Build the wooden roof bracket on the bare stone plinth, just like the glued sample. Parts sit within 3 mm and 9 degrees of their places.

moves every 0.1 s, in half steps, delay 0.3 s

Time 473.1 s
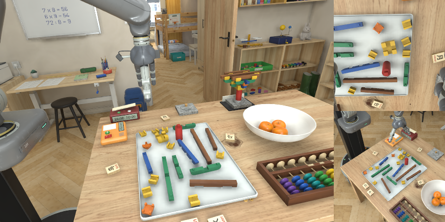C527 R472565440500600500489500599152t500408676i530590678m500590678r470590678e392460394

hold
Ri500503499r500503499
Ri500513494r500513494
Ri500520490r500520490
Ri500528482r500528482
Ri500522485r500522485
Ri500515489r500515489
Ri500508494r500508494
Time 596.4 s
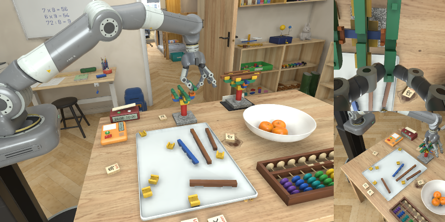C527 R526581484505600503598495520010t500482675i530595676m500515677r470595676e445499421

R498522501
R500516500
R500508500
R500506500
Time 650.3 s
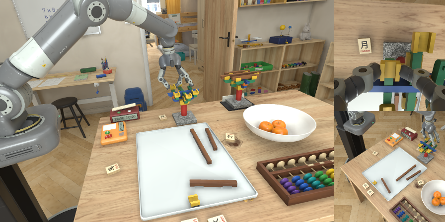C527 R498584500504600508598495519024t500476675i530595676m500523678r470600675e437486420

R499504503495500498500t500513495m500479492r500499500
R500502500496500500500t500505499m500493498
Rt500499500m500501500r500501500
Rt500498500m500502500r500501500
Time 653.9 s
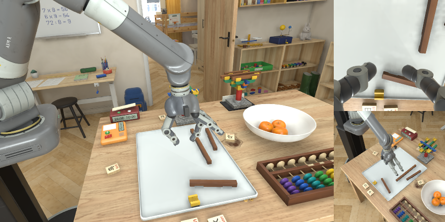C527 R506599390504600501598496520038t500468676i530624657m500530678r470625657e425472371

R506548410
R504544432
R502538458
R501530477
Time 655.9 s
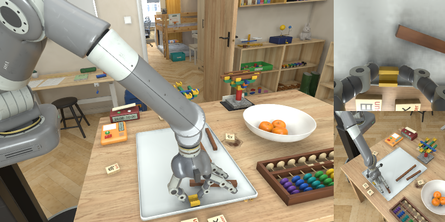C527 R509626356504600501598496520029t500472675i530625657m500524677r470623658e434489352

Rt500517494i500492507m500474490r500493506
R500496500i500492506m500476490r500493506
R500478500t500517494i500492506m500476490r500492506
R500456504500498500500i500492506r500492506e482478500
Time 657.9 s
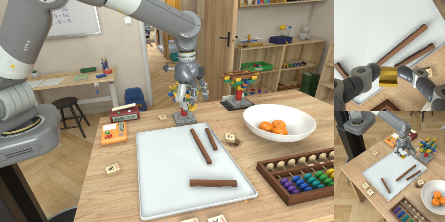C527 R513577427502600502552497586024t500475675i530598676m500522677r470596676e430475378

R507492628502460499500
R509496627502460499500
R510500629502464499500
R509502627502468499500
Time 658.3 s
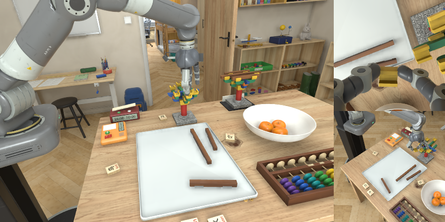C527 R515572455500600503521497598024t500475675i530598676m500522677r470595676e438481391

R509504622501470497500
R508506612501474497500
R507512594502482499500
R506518574502488499500
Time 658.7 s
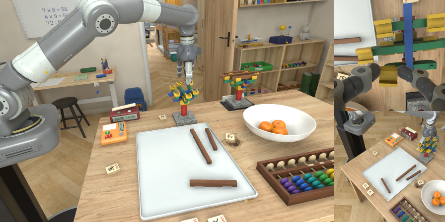C527 R517572484499600504494496600024t500475675i530598676m500522677r470595676e445494412

R504524546501492497500
R502524521
R503512505
hold
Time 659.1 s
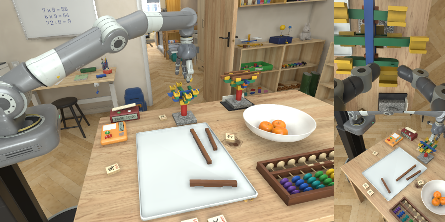C527 R518575503498600504480496598024t500475675i530598676m500522677r470595676e446510434

R501500502
hold
hold
R503508496506498499500
R502514495511498499500
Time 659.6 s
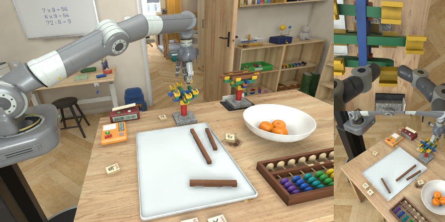C527 R519578505500600504480496598024t500475675i530598676m500522677r470595676e446513436

R500512491511500499500e516478449
R500512496511500499500e515484456
R501510497
R500506500
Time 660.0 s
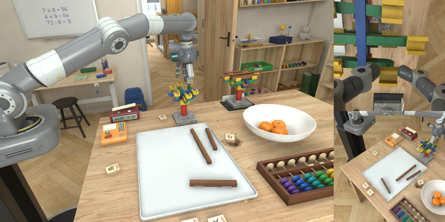C527 R519580505500600508479492597024t500475675i530598676m500522677r470595676e447510432

R499506503
R500508500
hold
hold
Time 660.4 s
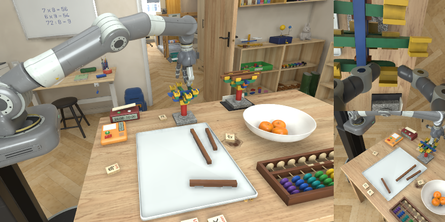C527 R519582504501599512479488597024t500475675i530598676m500522677r470595676e449508426

R498500501
hold
hold
R500502500
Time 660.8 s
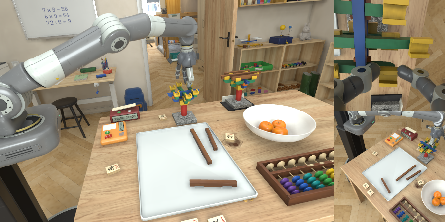C527 R519583504501599512479488597024t500475675i530598676m500522677r470595676e449509426

R500506500
R501506502497500499500
R499504503495502498500
R497502504493502499500
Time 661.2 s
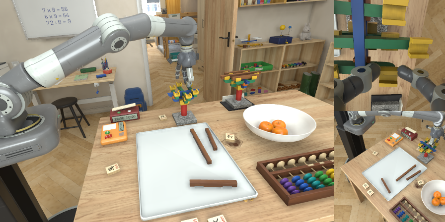C527 R519583504501599512479488597024t500475675i530598676m500522677r470595676e449509426

R499502503493502499500
R501504502493502499500
R501504502495500498500t500513496m500482494
Rt500504499m500494498
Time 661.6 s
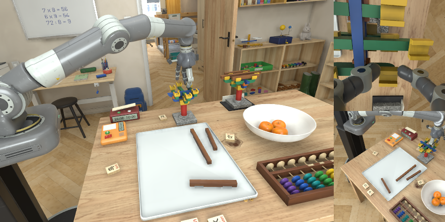C527 R519584505501600509479491597024t500475675i530598676m500522677r470595676e448510429

Rt500499500m500501500
Rt500498500m500502500
Rt500497500
Rt500498500
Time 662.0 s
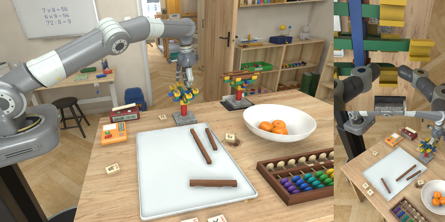C527 R519585505502600505480495598024t500475675i530598676m500522677r470595676e447512432

hold
hold
R500476500
R502452495500502500500
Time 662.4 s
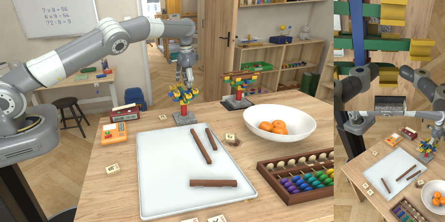C527 R519585505502600505480495598029t500472675i530598676m500525677r470595676e447512432

R502438465500514500500
R502440428499526503500t500499500i500513492m500502500r500514492
R507456394499538503500i500516490r500517491
R508480375501550502500t500503501i500525482m500498501r500528482e496430395
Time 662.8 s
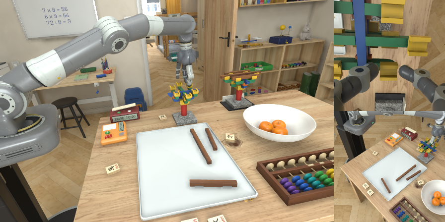C527 R519580505502600505480495598030t500472675i530598676m500525677r470595676e446510432

R508496371501558502500e492440396
R509504373499560503500
R507520381499562503500t500502499i500504497m500496499r500503497
R507534390499562503500t500506498i500498502m500491497r500498501
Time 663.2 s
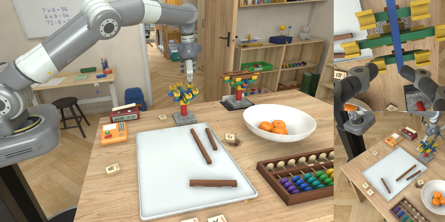C527 R520571483503600505509495599031t500471675i530613666m500526677r470612667e445495414

R506550397501562502500t500501500i500501500m500499500r500501499
R505566407501562502500m500502501
R503586417501562502500e506506460
R504598427500560500500e514516467
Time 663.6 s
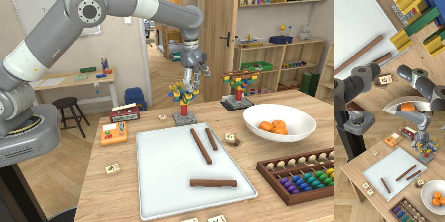C527 R522575456504600503555495584022t500475675i530624657m500521677r470623659e442485397

R505606434500554500500
R505604445502548499500
R502592458501538497500
R501574468501526497500
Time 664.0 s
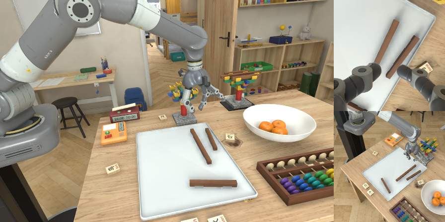C527 R523593437504600502587496549023t500475676i530625657m500522678r470625657e443486388

R499554480500514500500
R502538490500508500500
R501518497
R500504500
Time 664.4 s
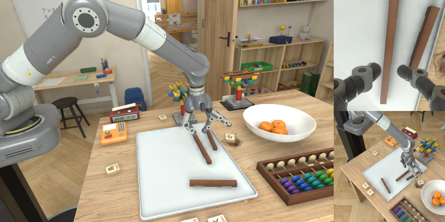C527 R524614427505600501598495521024t500475676i530625657m500522678r470625657e447492386

hold
hold
R500510500
R502522499501498497500
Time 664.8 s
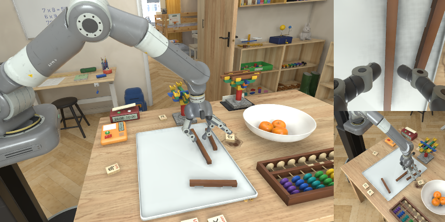C527 R524619426505600501598495517024t500475676i530625657m500522678r470625657e449495386

R503528501
R500526500500500500500t500504500m500496500
R500520500t500505500m500495500
R500514500m500495500
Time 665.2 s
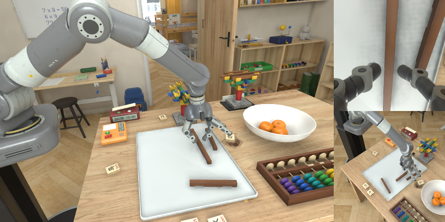C527 R524621426506600501598494518024t500475676i530625657m500522678r470625657e449496386

R500508500t500505500m500495500
Rt500505500m500495500
Rt500505500m500499500
Rt500503499m500494498r500499501
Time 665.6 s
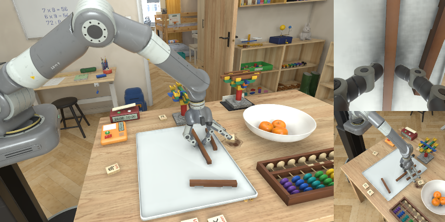C527 R524626426506600501598494518016t500479676i530625657m500518678r470625657e451498386

Rt500509496i500496503m500484493r500495504
Rt500515493i500492507m500475488r500493506
R500496500r500493506
R500476500t500515493i500492506m500476489r500492506
R500450500t500516493i500492506m500475488r500492506e484474491
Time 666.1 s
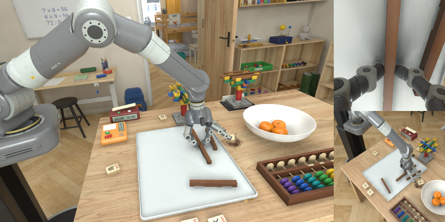C527 R524626426506600501598494518012t500481676i530624658m500516678r470624658e451499386

R498416501i500492506m500474488r500492506e474460489
R499390503i500492505r500492505e465448494
R498376505t500516493i500493505m500473487r500492505e459444499
R497368515i500497502r500493504e458448507
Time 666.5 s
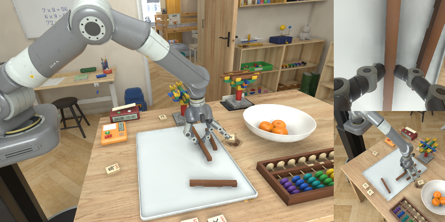C527 R524621426506600501598494518010t500483675i530614666m500516678r470614666e449496386

R495368525i500496502r500493504e462454514
R493370538i500501499r500494503e466462521
R488384563e474472532
R484402585498498501500r500496502
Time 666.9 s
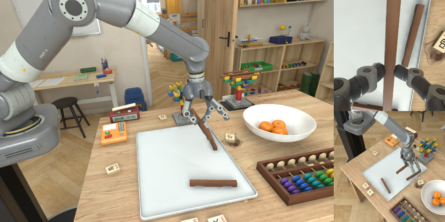C527 R524594428507600501598493518010t500483675i530607671m500516678r470605671e440483385

R482438610r500496502
R478470628501498502500
R476492633
R475500631
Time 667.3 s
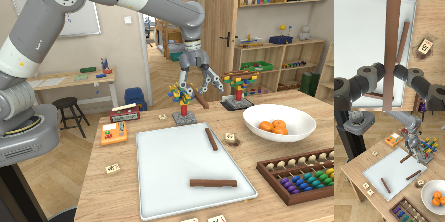C527 R522569440507600501598493518010t500483675i530603674m500516678r470599675e434476392

R476512629e515538571
R479524618e518542568
R484540588e515538553
R489550560
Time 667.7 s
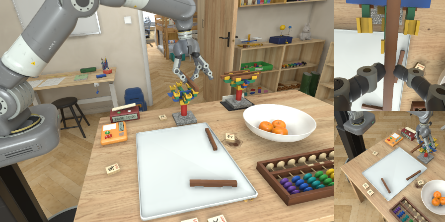C527 R516565469506600501598494519010t500483675i530603673m500516678r470596676e436481408

R495548532
R499536512
R498518501
R499504498
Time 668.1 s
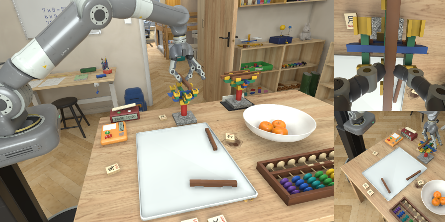C527 R512573490505600501598495519010t500483675i530603673m500516678r470596676e439490420

hold
hold
R499506498502498499500
R498510496503498501500
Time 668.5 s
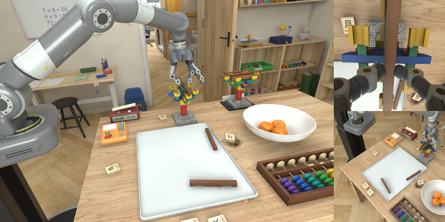C527 R512578492506600501598494519010t500483675i530603673m500516678r470596676e440491421

R498510496
R501508497
R500508500
R500506500
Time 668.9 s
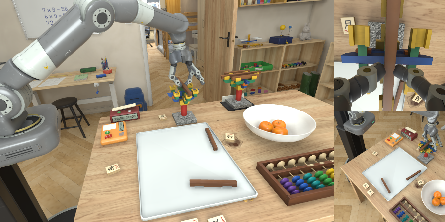C527 R512579491506600502598494520010t500483675i530603673m500516678r470596676e441491420

hold
hold
hold
R500504500501498502500t500508497i500503499m500486495
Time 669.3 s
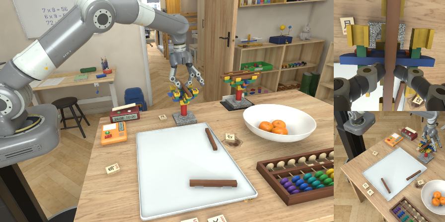C527 R512581491505600503598494520010t500483675i530603673m500516678r470596676e441492420

R500508500499498503500t500499500i500501500m500499500
R500506500499500503500t500498500m500501500
Rt500497500m500503500
Rt500497499m500503499
Rt500498500i500502499r500502499
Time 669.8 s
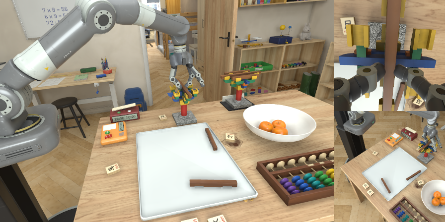C527 R512582491504600503598495521011t500482676i530605673m500516678r470596676e442493420

Ri500506496m500502500r500507497
Rt500499500i500513491r500517490
R500498500t500499500i500509494r500516490
R500478500i500513490r500514490
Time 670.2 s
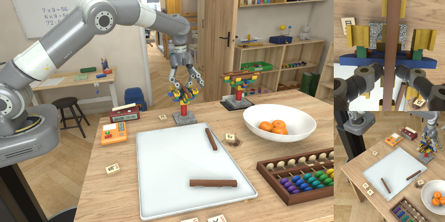C527 R512582491504600503598496520017t500479675i530603674m500519678r470596676e442493420

R503456494i500511491r500514489
R514442467500502500500i500509492r500511491
R530444437500504500500t500498500i500508493m500502500r500508494
R545462410500504500500i500505496r500504497
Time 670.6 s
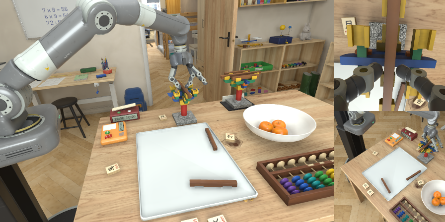C527 R512581491504600503598496521019t500478675i530615665m500520678r470613666e441492420

R552484393500506500500i500505496e511492444
R553510388498506501500e516502441
R554530389498506501500r500501499
R549558401499508498500
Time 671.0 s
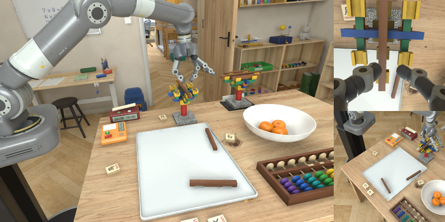C527 R518569478505600503598495518022t500476675i530622660m500521678r470625657e440488414

R542582417499508498500
R534598432499508498500i500502498
R527610445499508498500
R521610455499506498500e531546477
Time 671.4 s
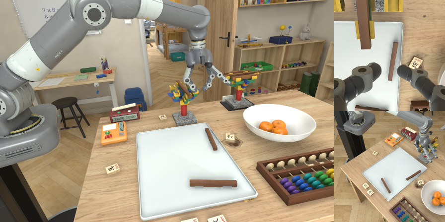C527 R530576454505600502599495513023t500476675i530623658m500522678r470623659e444489402

R518604461499506498500
R514590472
R510574481499502498500
R505552488
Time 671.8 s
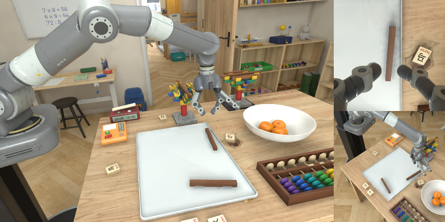C527 R536600441505600501600495508023t500476675i530623659m500522678r470623658e451498396

R502534495
R501518497
R500506500
hold
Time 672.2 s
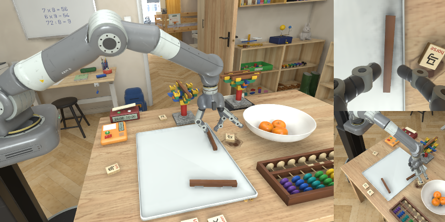C527 R539616436505600500600495506023t500476675i530623659m500522678r470623658e455507395

hold
R500510500
R498520501502502499500
R498526501
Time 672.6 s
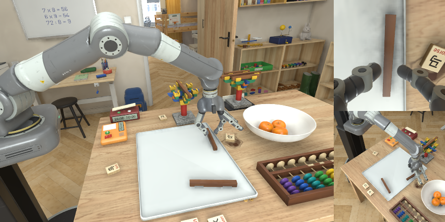C527 R539619436506600500600494506023t500476675i530623659m500522678r470623658e455508395

R500524500500500500500t500503500i500502498m500496500
R500520500t500504500m500495500
R500514500m500495500
R500506500t500504500m500495500
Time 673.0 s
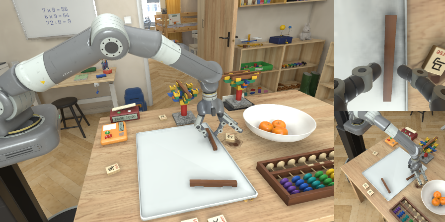C527 R539623436506600501600494505023t500476675i530623659m500522678r470623658e456509395

Rt500504500m500495500
Rt500504500m500499500
Rt500503499i500502498m500494497r500501499
Rt500509496i500499501m500484492r500498502
